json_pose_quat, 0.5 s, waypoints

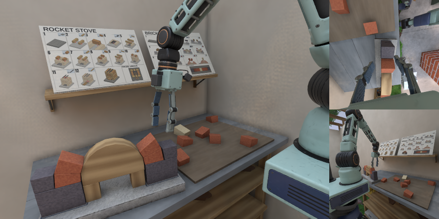R 420 229 1010, -1 18 -98, -100 -9 -1, 71. Base. Camera -68 524 1222, 81 -51 -27, -54 -84 -5
{"arm": {"position": [0.420, 0.229, 1.010], "rotation": [0.065, -0.737, 0.670, 0.064], "gripper": 0.071}, "base": [0.000, 0.000, 0.000]}

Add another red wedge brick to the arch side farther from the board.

{"arm": {"position": [0.440, 0.184, 0.970], "rotation": [0.039, -0.899, 0.430, 0.073]}}
